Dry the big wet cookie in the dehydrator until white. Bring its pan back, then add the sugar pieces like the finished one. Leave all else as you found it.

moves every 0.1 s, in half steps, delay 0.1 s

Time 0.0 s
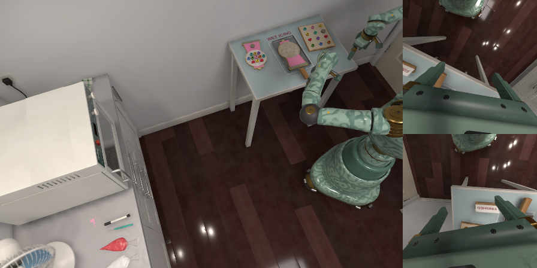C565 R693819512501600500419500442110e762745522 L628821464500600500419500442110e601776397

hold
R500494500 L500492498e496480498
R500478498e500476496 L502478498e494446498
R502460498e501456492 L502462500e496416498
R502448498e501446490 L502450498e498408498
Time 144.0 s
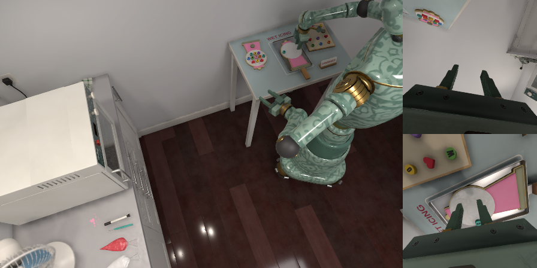C565 R628846554499600501509501400032e700776553 L560813450438519576423500437052e568762354

R610502525498524500500
R610502523498526500500
R612502523498526498500
R610506523498522498500
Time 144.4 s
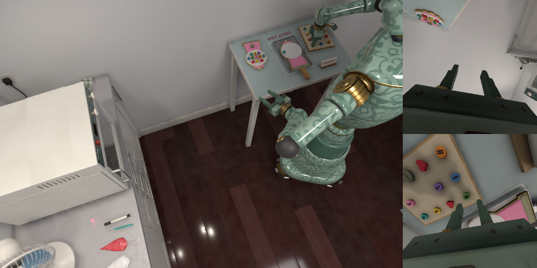C565 R651846559499600500491500400032e722772555 L560813450438519576423500437052e568762354

R606510525500516500500
R589514521500508500500
R567514514
R538508507
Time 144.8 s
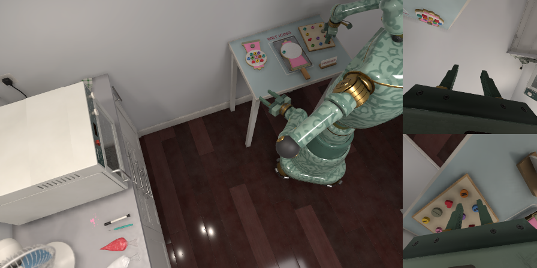C565 R675848565500600500479500402032e741764553 L560813450438519576423500437052e568762354

R514502503
hold
hold
hold
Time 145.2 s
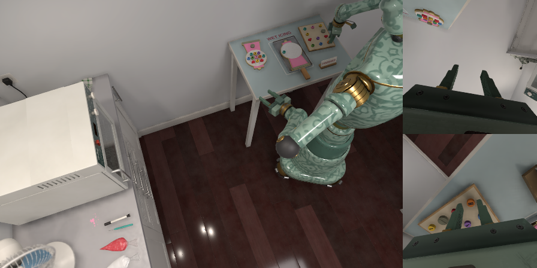C565 R678849565500600500480500402032e742763553 L560813450438519576423500436052e568762354

R498510500
R496520500
R496522498
R498518498
R500510500
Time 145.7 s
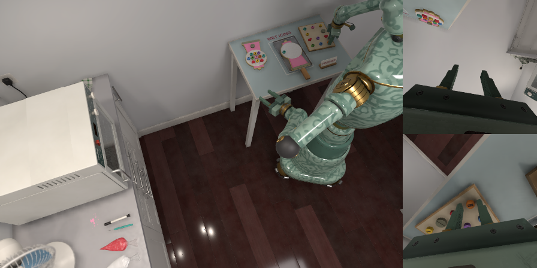C565 R677852565500600500480500402032e741765553 L560813450438519576423500436052e568762354

hold
hold
R500498500500500500485
hold
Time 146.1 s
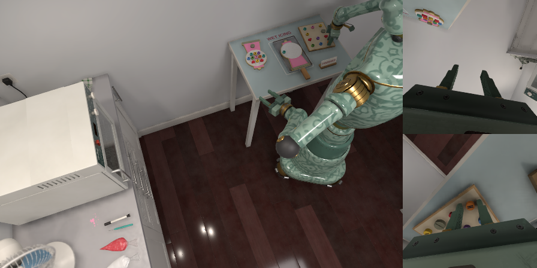C565 R677853565500600500480500402032e741766553 L560813450438519576423500436052e568762354

hold
R500500500500500500497
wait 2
R498494498
R486476497
